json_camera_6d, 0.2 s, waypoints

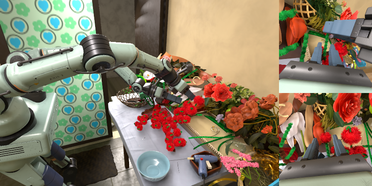R 247 8 783, 68 51 53, 32 45 -84, 44. L 201 39 803, 92 35 -19, -15 -14 -98, 24. Camera 1233, -1 -91 -42
{"right": {"position": [0.247, 0.008, 0.783], "rotation": [0.660, -0.737, -0.145, 0.318, 0.449, -0.835], "gripper": 0.044}, "left": {"position": [0.201, 0.039, 0.803], "rotation": [0.368, -0.927, 0.074, -0.151, -0.138, -0.979], "gripper": 0.024}}

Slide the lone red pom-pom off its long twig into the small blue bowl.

{"right": {"position": [0.257, 0.019, 0.793], "rotation": [0.654, -0.743, -0.140, 0.330, 0.447, -0.831], "gripper": 0.044}, "left": {"position": [0.218, 0.046, 0.799], "rotation": [0.368, -0.928, 0.065, -0.158, -0.132, -0.979], "gripper": 0.024}}
